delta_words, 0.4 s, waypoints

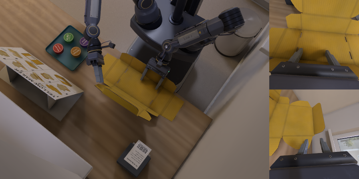R -90 1330 495, 19 25 -95, -19 -94 -28, 40. L 158 1495 546, -40 69 -61, -84 0 55, 80. Base. Camera 1513, 5 95 32, 100 -5 0

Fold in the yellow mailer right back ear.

R left 11 down 14 away 10 tipaway 9 cw 5 tipright 3 close 40 L right 2 down 10 away 1 tipaway 1 tipright 1 B500500500
